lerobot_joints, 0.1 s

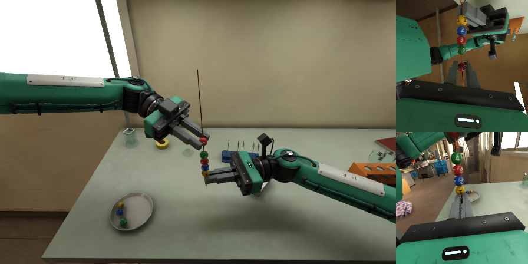R joints 62 50 -74 115 -25 39 -86, 472 -25 129, -18 98 -4, 98 18 4, 4. L joints 115 36 -115 101 5 61 74, 478 -2 244, -51 -81 -30, 80 -57 17, 19. Torso joints 512. Base. Head 1 35. Camera 143 1 500, 82 1 -57, 1 -100 0
{"right_j1.pos": 62.2, "right_j2.pos": 50.3, "right_j3.pos": -73.5, "right_j4.pos": 114.7, "right_j5.pos": -24.7, "right_j6.pos": 39.0, "right_j7.pos": -85.7, "right_grip.pos": 4, "left_j1.pos": 114.9, "left_j2.pos": 35.5, "left_j3.pos": -114.9, "left_j4.pos": 101.3, "left_j5.pos": 5.2, "left_j6.pos": 60.6, "left_j7.pos": 74.4, "left_grip.pos": 17, "t1.pos": 511.9, "forward.pos": 0.0, "left.pos": 0.0, "turn_left.pos": 0.0, "pan.pos": 0.5, "tilt.pos": 34.6}

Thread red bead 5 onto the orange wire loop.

{"right_j1.pos": 62.2, "right_j2.pos": 50.3, "right_j3.pos": -73.5, "right_j4.pos": 114.7, "right_j5.pos": -24.6, "right_j6.pos": 38.9, "right_j7.pos": -85.7, "right_grip.pos": 0, "left_j1.pos": 114.7, "left_j2.pos": 35.5, "left_j3.pos": -115.2, "left_j4.pos": 101.8, "left_j5.pos": 4.5, "left_j6.pos": 59.9, "left_j7.pos": 73.9, "left_grip.pos": 15, "t1.pos": 511.9, "forward.pos": 0.0, "left.pos": 0.2, "turn_left.pos": 0.0, "pan.pos": 0.7, "tilt.pos": 34.7}
